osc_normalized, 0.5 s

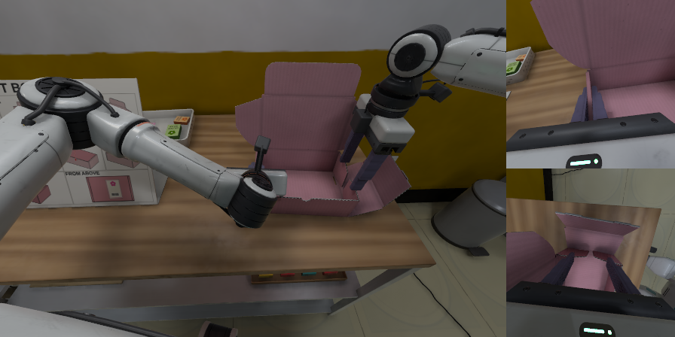R 513 -154 827, 2 1 -100, -99 -16 -2, 79. L 526 82 780, 83 12 -55, 15 -99 0, 8. Base. Head 12 46. Camera 147 16 1169, 68 14 -72, 20 -98 0

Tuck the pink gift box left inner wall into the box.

[0.000, 0.000, 0.000, 0.000, 0.000, 0.000, -0.25, -0.002, 0.002, -0.120, 0.000, 0.000, 0.000, 0.89, 0.000, 0.000, 0.000, 0.000, 0.000]
